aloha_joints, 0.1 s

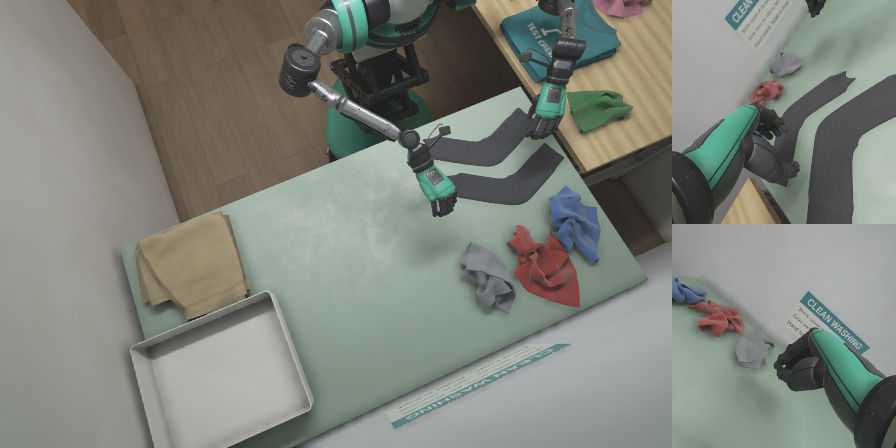R joints -43 134 56 96 -132 32 -107, 726 -174 154, 46 8 -88, 87 16 47, 0, tips 14 45 123, 23 52 126, 3 50 125, -12 51 122, -28 53 110. L joints 91 58 -57 106 79 -70 12, 593 184 136, 7 -4 -100, -84 54 -8, 52, tips 15 -13 124, 21 -80 125, 4 -80 125, -12 -81 121, -27 -83 109. Torso joints 134. Base. Camera 944 -578 1206, -27 10 -96, 40 92 -2
[1.582, 1.014, -1.001, 1.842, 1.376, -1.227, 0.203, 0.54, 0.015, -0.013, 0.124, 0.021, -0.080, 0.125, 0.004, -0.080, 0.125, -0.012, -0.081, 0.121, -0.027, -0.083, 0.109, -0.755, 2.341, 0.977, 1.671, -2.307, 0.561, -1.876, 0.00, 0.014, 0.045, 0.123, 0.023, 0.052, 0.126, 0.003, 0.050, 0.125, -0.012, 0.051, 0.122, -0.028, 0.053, 0.110, 0.134, 0.000, 0.000, 0.000]

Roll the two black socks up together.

[1.564, 0.992, -0.983, 1.691, 1.497, -1.226, -0.064, 0.54, 0.015, -0.013, 0.124, 0.021, -0.080, 0.125, 0.004, -0.080, 0.125, -0.012, -0.081, 0.121, -0.027, -0.083, 0.109, -0.755, 2.341, 0.977, 1.670, -2.307, 0.560, -1.876, 0.00, 0.014, 0.046, 0.122, 0.022, 0.050, 0.125, 0.003, 0.049, 0.125, -0.012, 0.051, 0.122, -0.028, 0.053, 0.110, 0.134, 0.000, 0.000, 0.000]
